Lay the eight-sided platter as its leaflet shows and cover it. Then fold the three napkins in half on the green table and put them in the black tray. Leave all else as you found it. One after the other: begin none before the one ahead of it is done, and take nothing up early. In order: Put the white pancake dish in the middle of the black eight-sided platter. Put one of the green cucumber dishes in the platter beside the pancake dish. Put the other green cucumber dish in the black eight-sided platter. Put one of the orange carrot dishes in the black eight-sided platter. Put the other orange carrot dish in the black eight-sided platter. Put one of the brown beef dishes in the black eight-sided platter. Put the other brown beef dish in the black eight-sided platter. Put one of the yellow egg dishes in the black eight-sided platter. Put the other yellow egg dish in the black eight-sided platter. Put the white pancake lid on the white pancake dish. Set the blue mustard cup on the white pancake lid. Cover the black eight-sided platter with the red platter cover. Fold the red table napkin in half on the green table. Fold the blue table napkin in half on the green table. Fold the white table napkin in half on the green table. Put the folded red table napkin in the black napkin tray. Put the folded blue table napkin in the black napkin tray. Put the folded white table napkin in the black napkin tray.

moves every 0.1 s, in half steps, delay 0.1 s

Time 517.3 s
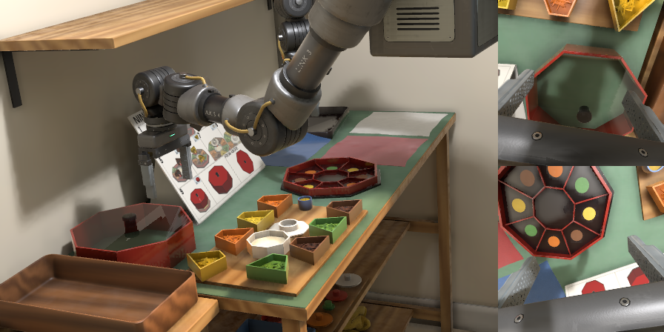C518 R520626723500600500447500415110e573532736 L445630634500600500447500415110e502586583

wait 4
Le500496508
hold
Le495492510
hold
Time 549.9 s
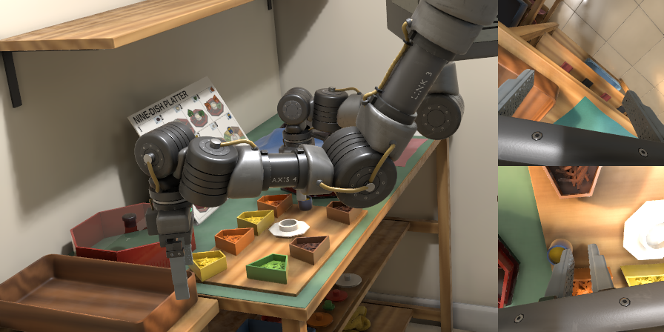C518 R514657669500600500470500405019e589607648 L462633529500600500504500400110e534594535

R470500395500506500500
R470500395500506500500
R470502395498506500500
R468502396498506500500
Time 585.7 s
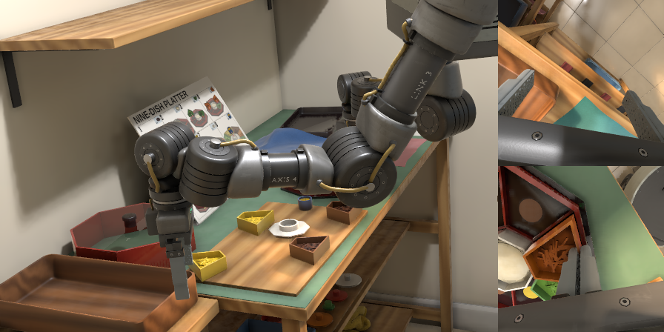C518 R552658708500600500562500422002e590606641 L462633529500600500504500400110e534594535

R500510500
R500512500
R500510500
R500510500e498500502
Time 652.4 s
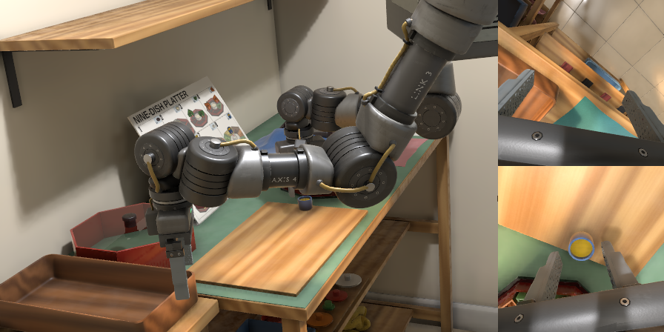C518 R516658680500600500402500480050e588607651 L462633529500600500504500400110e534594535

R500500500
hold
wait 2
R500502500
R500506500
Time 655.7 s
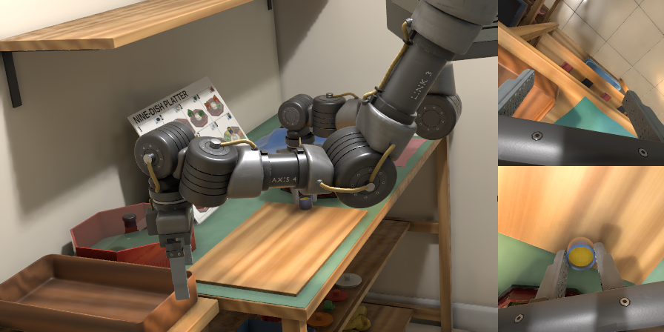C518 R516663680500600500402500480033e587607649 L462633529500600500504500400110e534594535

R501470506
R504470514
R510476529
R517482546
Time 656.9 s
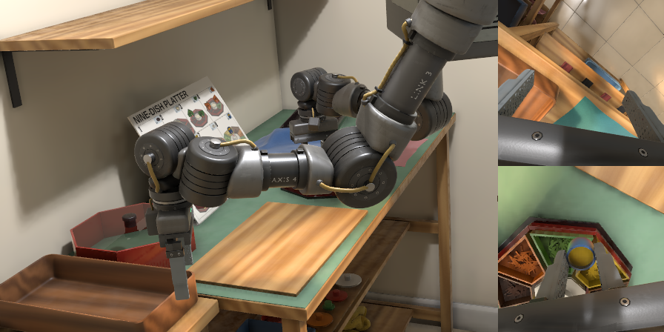C518 R526653707499600499402499480033e580607652 L462633529500600500504500400110e534594535

R526496567
R523496561
R522498553
R520498550
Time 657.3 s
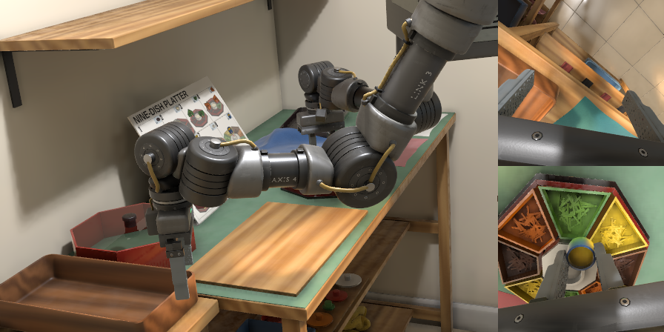C518 R531652721499600499402499480033e576607658 L462633529500600500504500400110e534594535

R518500540
R515502530
R507502519
R503502510
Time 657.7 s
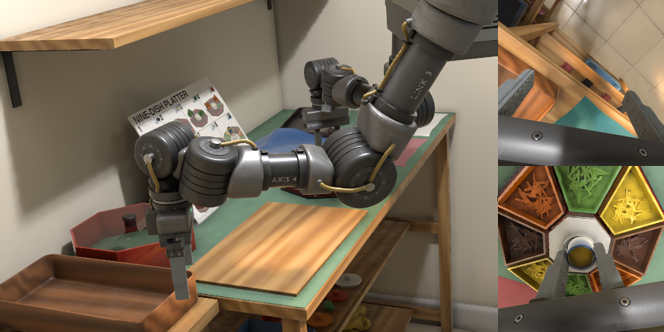C518 R534652729500600500402499480033e573607663 L462633529500600500504500400110e534594535

hold
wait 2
R500500498
hold
R500502498
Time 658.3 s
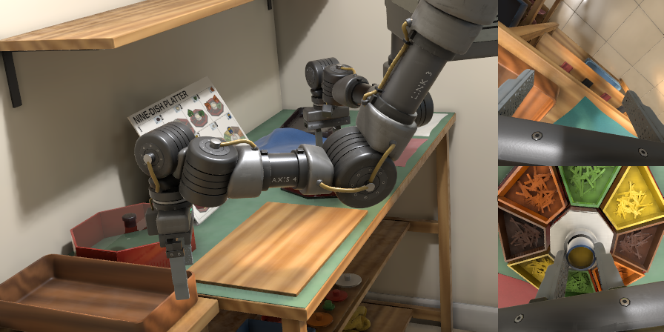C518 R535653730500600500402500480033e573607663 L462633529500600500504500400110e534594535

R500504498
R500506498
R500508500
R500508500
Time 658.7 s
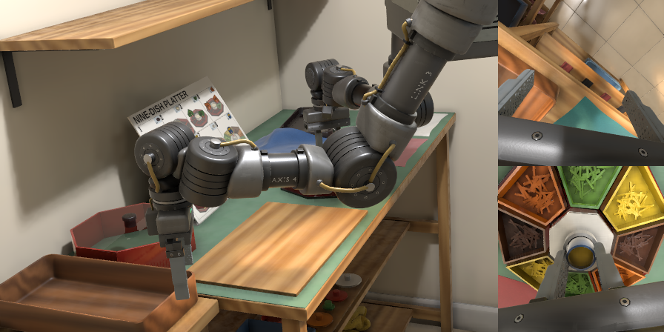C518 R535653730500600500402500480033e573607663 L462633529500600500504500400110e534594535

R500508500
R500508498
R500508500
R500506500
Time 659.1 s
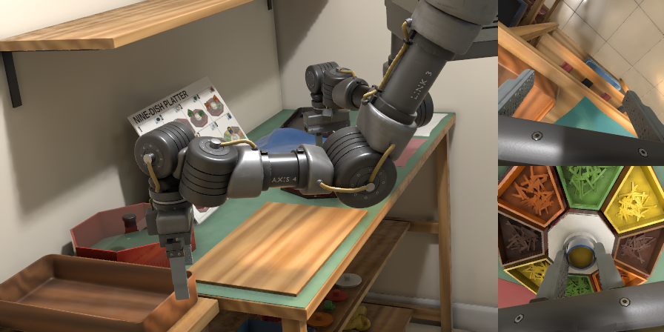C518 R534655730500600500402500480033e573607663 L462633529500600500504500400110e534594535

R500500500
hold
hold
hold
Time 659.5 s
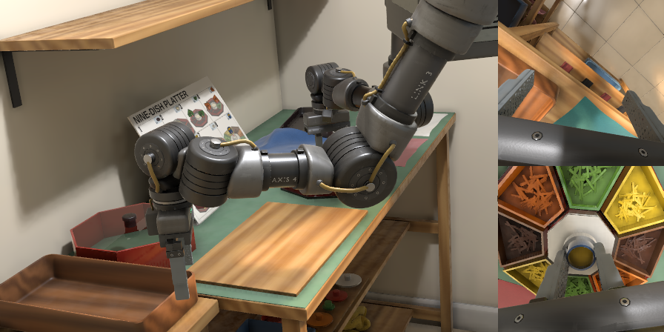C518 R534655730500600500402500480033e573607663 L462633529500600500504500400110e534594535

hold
hold
R500500500500500500518
hold
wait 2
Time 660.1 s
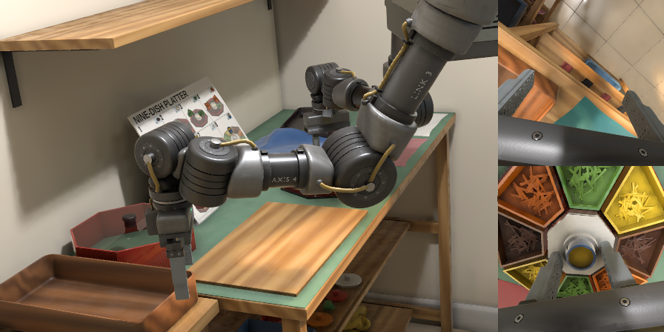C518 R534655730500600500402500480051e573607663 L462633529500600500504500400110e534594535

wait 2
R502496500
R500492500
R500484500
R497478496500498500500
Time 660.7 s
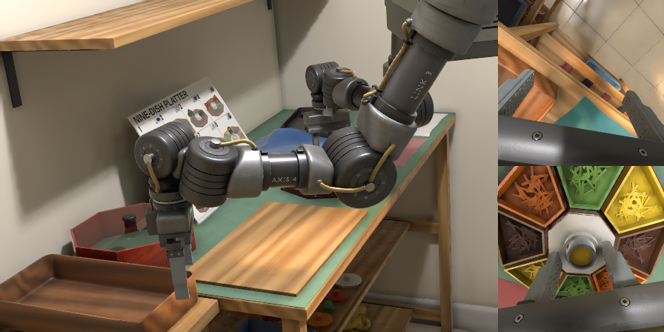C518 R535655730500600500402500480051e573607663 L462633529500600500504500400110e534594535

R490476487502496500500
R478478477504492501500
R464482459506486501500
R449486445507480503500
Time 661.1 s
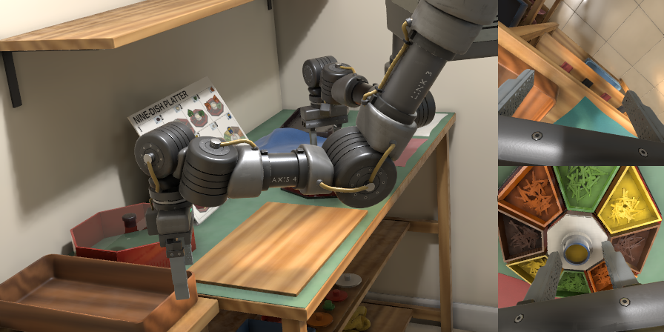C518 R532650728499600501403500477051e574607662 L462633529500600500504500400110e534594535

R438490434509476503500
R431492427509476505500
R430494423511474504500
R430492425509474505500
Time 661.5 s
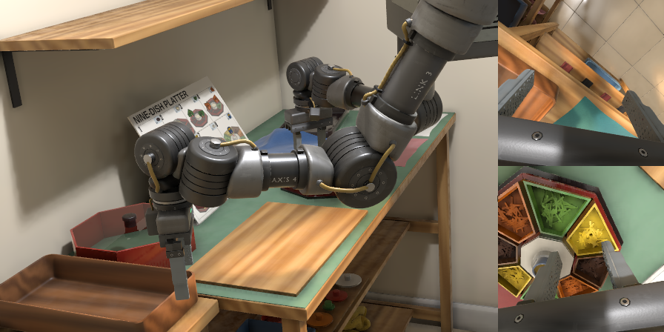C518 R520648715497600507408500462051e578607659 L462633529500600500504500400110e534594535

R428492426509474505500
R426492426509474507500
R426492426509474507500
R426492424507474507500
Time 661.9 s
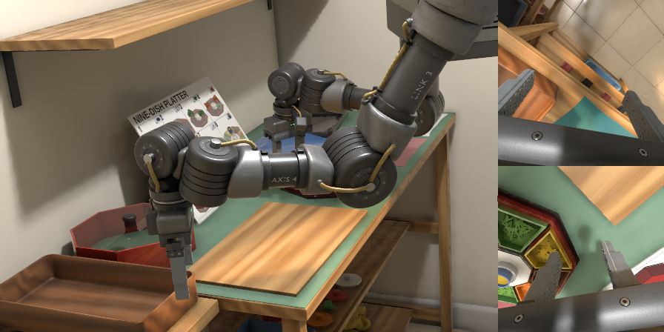C518 R506646700492599513416501446051e580607661 L462633529500600500504500400110e534594535

R426492424507474509500
R426492426507474509500
R422492427507474507500
R421494429505476507500
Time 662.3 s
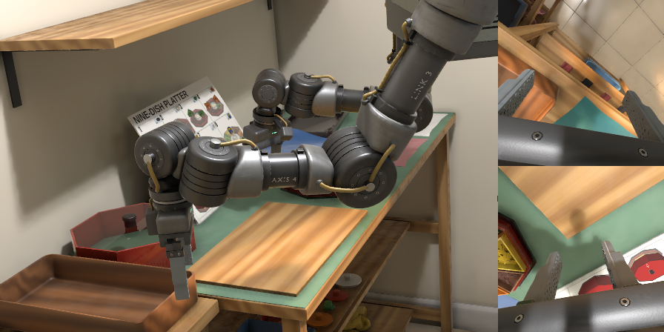C518 R493645686485597517426500433051e576606668 L462633529500600500504500400110e534594535

R417494431503478508500
R416494436503480508503
R414494438503480506500
R414494438503480506500
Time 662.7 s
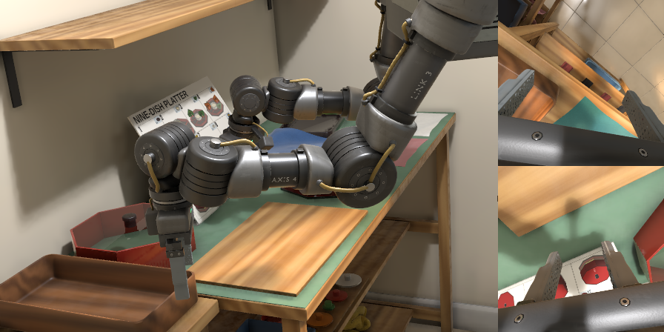C518 R477644671478596518438500422051e563605671 L462633529500600500504500400110e534594535

R414494438503480506500
R416494438503480508500
R416494436503480508500
R416494438503480508503
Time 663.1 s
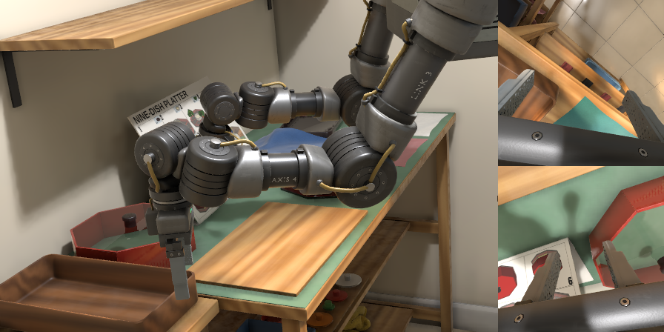C518 R457643657471594517451501413054e547602669 L462633529500600500504500400110e534594535

R419496443503482506500
R422496451501484506500
R428498464501486506500
R434500477501490506500
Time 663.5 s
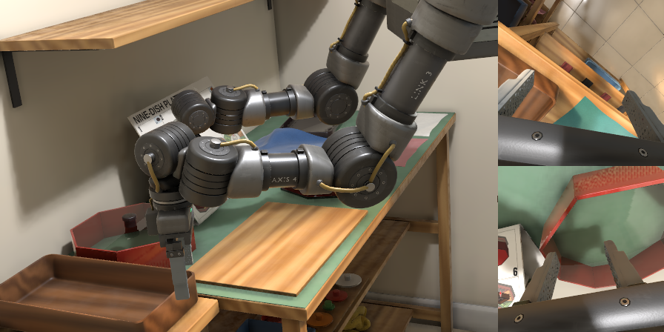C518 R440642645465593515462501407057e532596664 L462633529500600500504500400110e534594535

R437500487501492504500
R438500493501492504500
R445500494501494504500
R453502495501496504500
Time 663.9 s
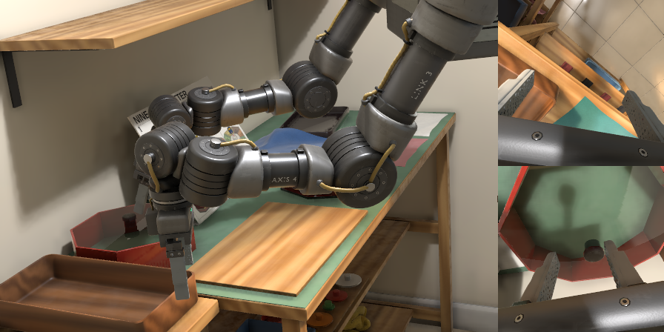C518 R427642642462591513468501405057e521590660 L462633529500600500504500400110e534594535

R465500495
R480500499500498502500
R492498499
hold
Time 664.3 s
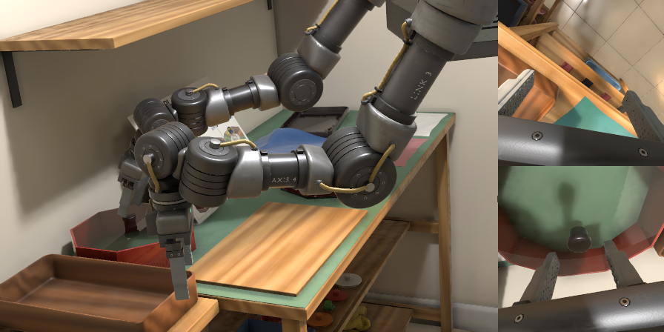C518 R419643641460591513470500405057e515585658 L462633529500600500504500400110e534594535

R500500500
hold
R500500500
R500500500
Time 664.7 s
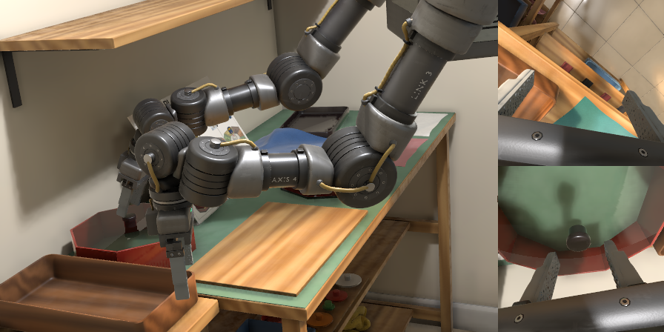C518 R419643641460591513471500404057e515585658 L462633529500600500504500400110e534594535

R500502500
R500506502
R498508502
R498512502
R498512500
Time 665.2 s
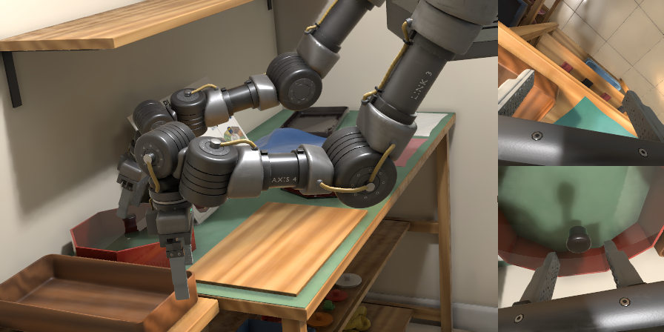C518 R419644641460591513471500404057e514585657 L462633529500600500504500400110e534594535

R500510500
R500508500
hold
R500502500
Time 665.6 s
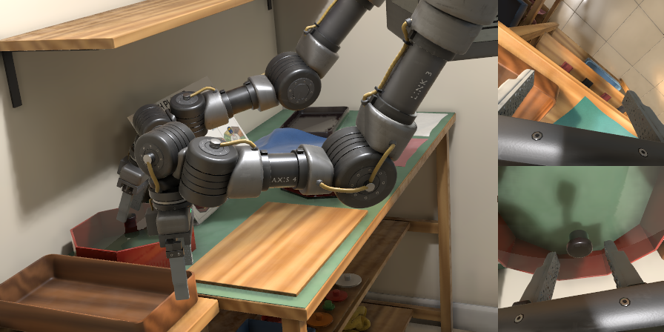C518 R418646642460591513470500404057e514584657 L462633529500600500504500400110e534594535

hold
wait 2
R500502500
R500506500
R500510500
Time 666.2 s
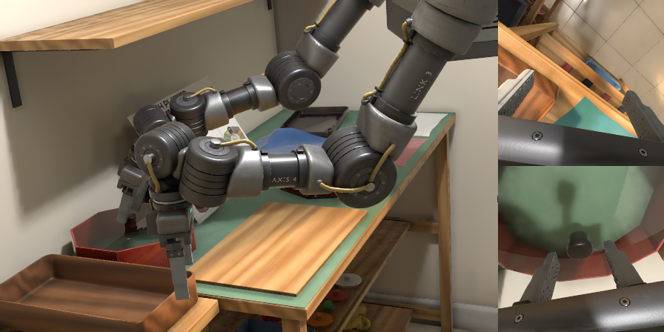C518 R418647642460591513470500404057e514584657 L462633529500600500504500400110e534594535

R502512502
R502510500
R502510500
R500508500
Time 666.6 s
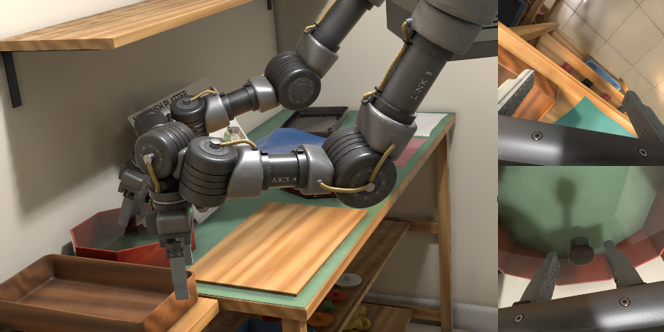C518 R419649642460591513471500404057e514584657 L462633529500600500504500400110e534594535

R500506500
hold
R500500500
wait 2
R500500500500500500460
R500500500500500500460
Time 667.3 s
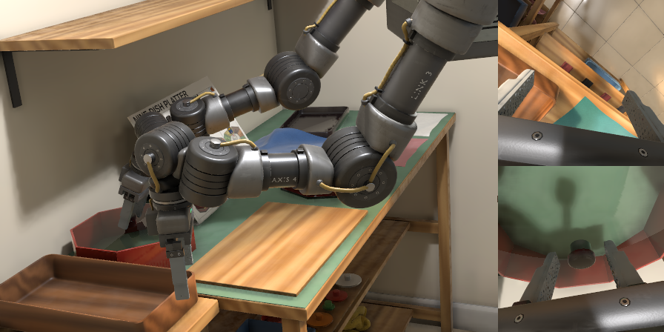C518 R419650642460591513471500404057e514584656 L462633529500600500504500400110e534594535

R500498500500500500460
R500498500500500500460
R500500500500500500463
hold
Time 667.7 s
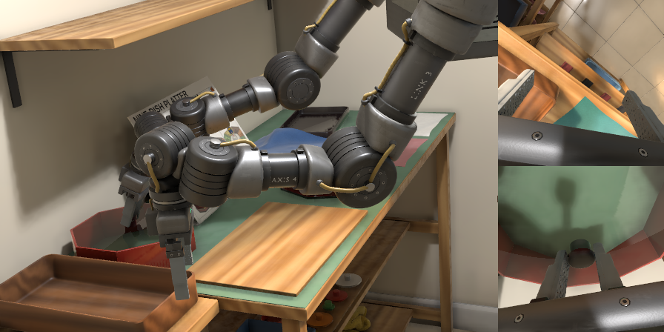C518 R418650642460591513471500404031e514584656 L462633529500600500504500400110e534594535

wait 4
R500498500
R500496500
R500490500
R502484500
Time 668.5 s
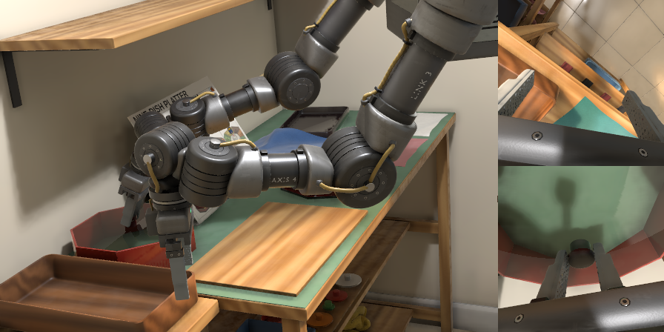C518 R418650642460591513471500404031e514584656 L462633529500600500504500400110e534594535

R502480500
R504480497
R507476495
R509478495
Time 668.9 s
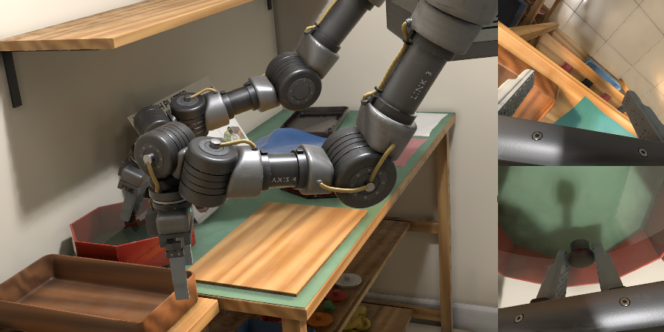C518 R419646641460591513471500404031e514584657 L462633529500600500504500400110e534594535

R509480495e508506511
R509482495e505504509
R508486497
R504490497
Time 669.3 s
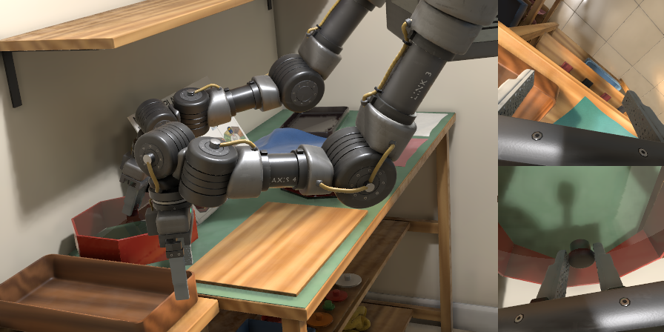C518 R421643640460591513470500404031e516586659 L462633529500600500504500400110e534594535

hold
hold
hold
R510496497
R521494493
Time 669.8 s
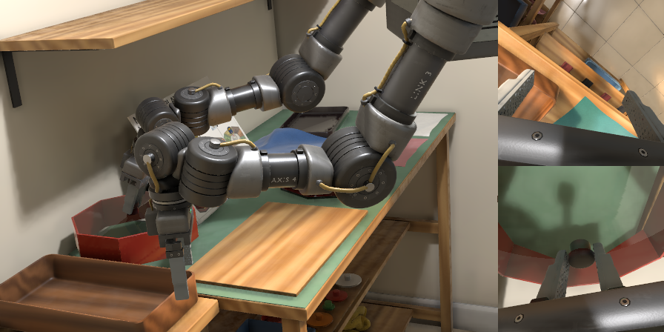C518 R421642640460591513470500404031e516586659 L462633529500600500504500400110e534594535

R536494487
R550492482
R564492478
R569492476
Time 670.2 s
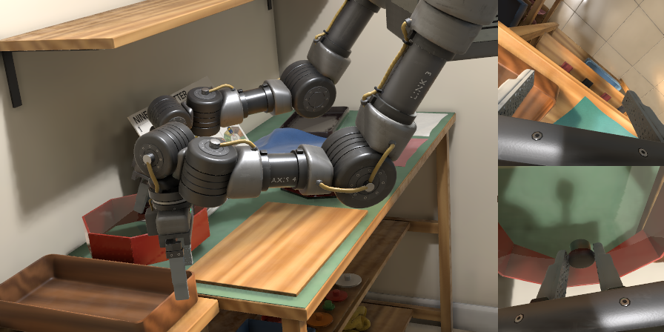C518 R429641637460591513471500404031e522590660 L462633529500600500504500400110e534594535

R571492475
R573490475
R573490477
R572490479
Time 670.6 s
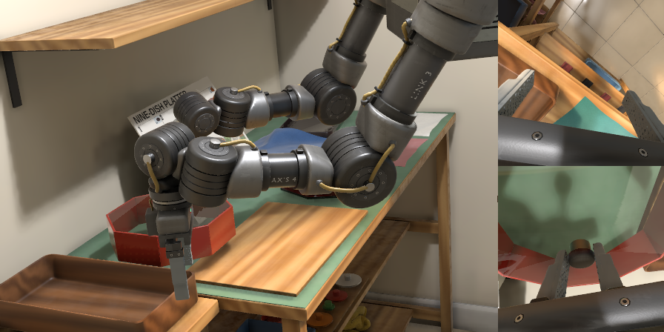C518 R444639632460591513470500404031e532596663 L462633529500600500504500400110e534594535

R570490494500502500500
R570488508500504500500
R569488528500508500500
R569486542500510500500
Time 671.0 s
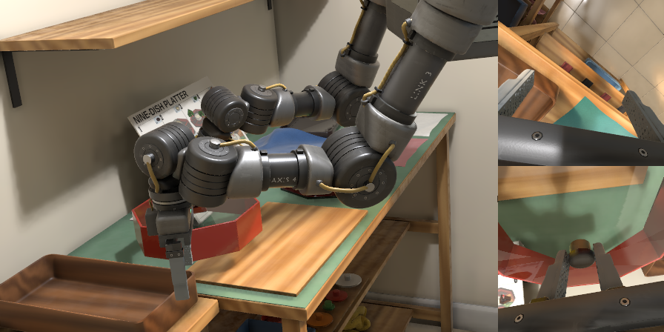C518 R456638631460591513469500405031e541599669 L462633529500600500504500400110e534594535

R568486553500512500500
R567486555500512500500
R567486555500512500500
R567484555502512500500
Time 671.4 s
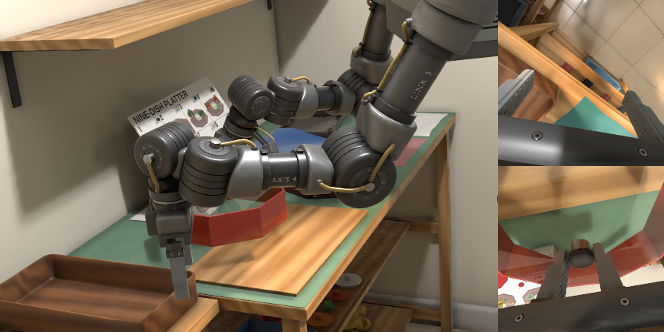C518 R472635642461591516461500408031e552601678 L462633529500600500504500400110e534594535

R563486557502512500500
R560488562500512500500e561494544
R556490566500512500500e567492541
R555490569502512500500e565488541
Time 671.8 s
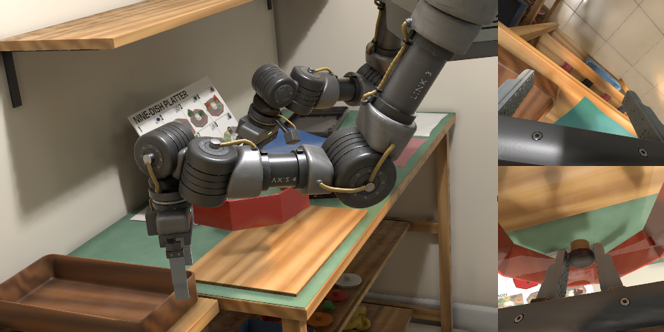C518 R485632654463591519453500411031e564600688 L462633529500600500504500400110e534594535

R551492571502512502500e562486539
R547494574500512500500e566486533
R548494576500512500500e569486526
R547494574500512500500
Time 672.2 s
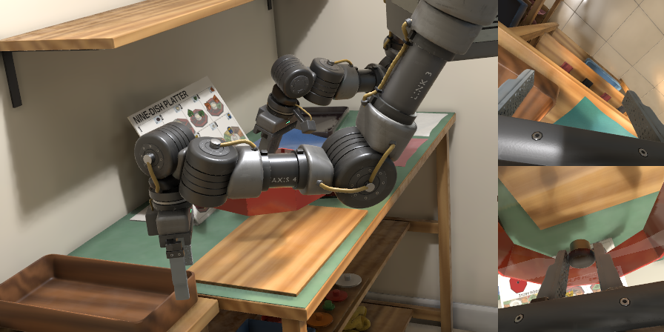C518 R495631669464591522446500416031e578598696 L462633529500600500504500400110e534594535

R547496574502512500500
R545494572502512500500
R545496572502510500500
R545496572500508500500
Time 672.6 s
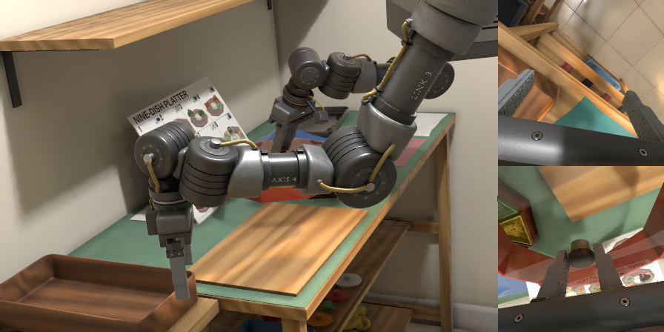C518 R505630684466591526440500420031e592595697 L462633529500600500504500400110e534594536

R545498572500506500500
R543498570500506502500
R543498570502506502500
R543500572502506500500
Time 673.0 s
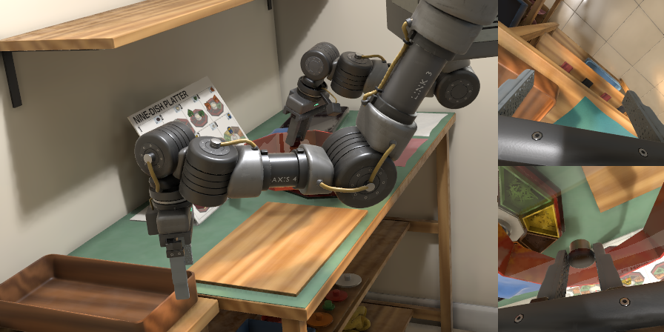C518 R513630697467591526437499422031e604599682 L462633529500600500504500400110e534594536

R543500574
R545502572500506500500
R545502570500506500500
R543502569500506500500
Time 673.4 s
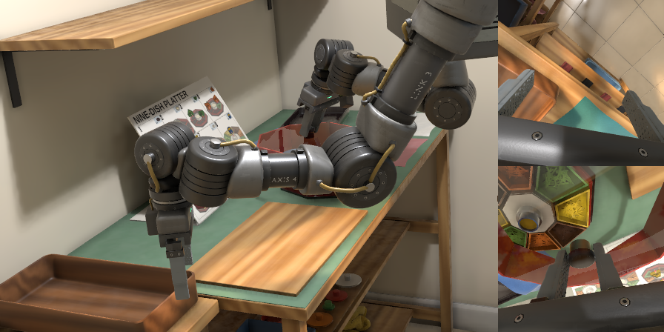C518 R523630713467590528434500425031e598605661 L462633529500600500504500400110e534594535

R543502569
R540502565500504500500
R532502552
R524502539502504500500
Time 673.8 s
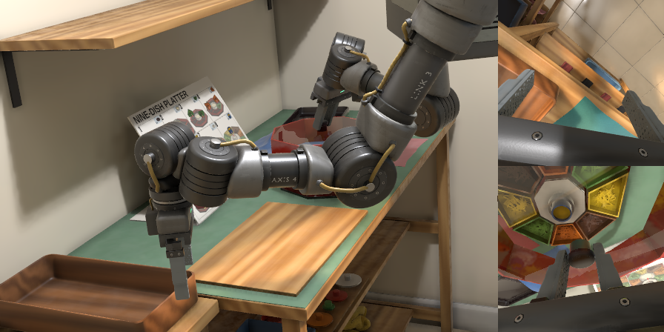C518 R532630727468590529432499426031e586607657 L462633529500600500504500400110e534594535

R513508520
R505514507
R500520500
R500526500
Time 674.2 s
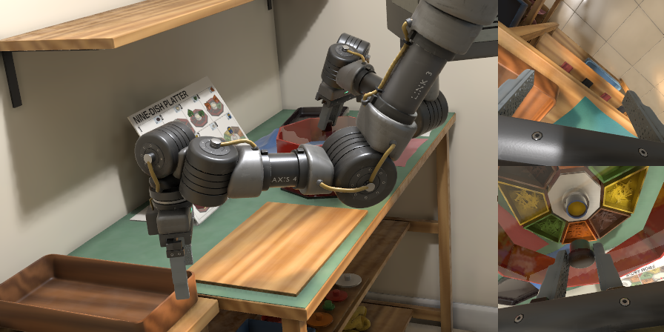C518 R534633731469590530432500427031e579607657 L462633529500600500504500400110e534594536

R498532500
R498532500
R500528500
R502526498
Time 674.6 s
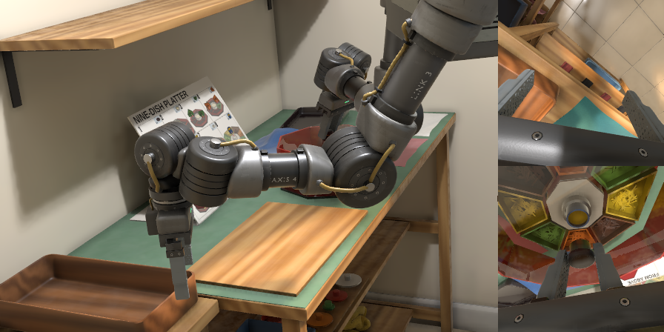C518 R534639731469590529432500427031e565607651 L462633529500600500504500400110e534594535

R502520498
R500512498
hold
R500500498
